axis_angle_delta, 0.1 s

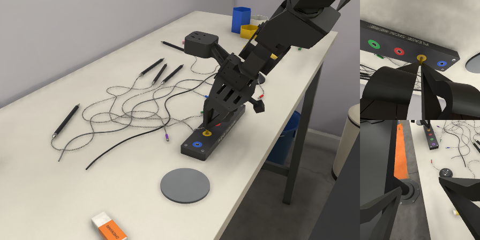R 347 -171 182, -4 66 -75, 99 11 5, 66. L 414 221 41, 48 7 -87, -14 99 0, 4. Camera 140 701 392, 49 -69 -53, -82 -57 0

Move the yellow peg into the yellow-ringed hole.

right position: 0.0 0.0 0.0; rotation: -0.61 -0.68 0.41 0.1
left position: 0.0 0.0 -0.1; rotation: -0.55 -0.79 -0.28 0.1; gripper: 0.0
